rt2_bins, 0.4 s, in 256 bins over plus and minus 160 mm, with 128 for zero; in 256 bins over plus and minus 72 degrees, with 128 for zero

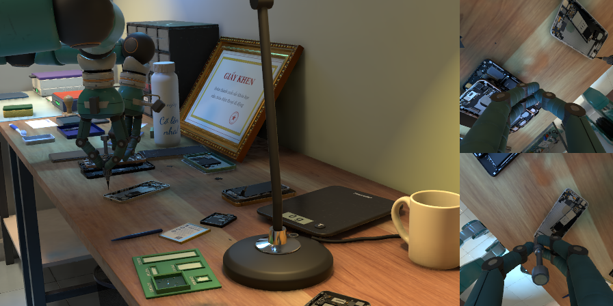R 482 -64 75, 0 -1 -100, 85 -53 0, 4, tips 0 -11 145, 12 10 146, -12 11 146. L 552 70 52, -28 -13 -95, -70 -65 29, 0, tips 0 5 145, 12 -3 147, -12 -5 146. Base. Camera 172 -1256 391, 43 87 -25, 90 -45 -2

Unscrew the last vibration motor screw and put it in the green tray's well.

0 130 129 126 128 128 58 255 128 128 128 128 128 128 128 128 128 128 128 128 128 128 128 255 128 128 128 128 128 128 128 128 128 128 128 128
